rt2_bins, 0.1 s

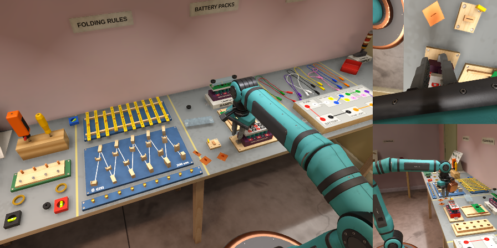R 441 -188 100, 0 -1 -100, 100 0 0, 21. Camera 63 454 809, 54 -51 -67, -69 -72 -2

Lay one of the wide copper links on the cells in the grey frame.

0 131 139 120 127 128 138 206
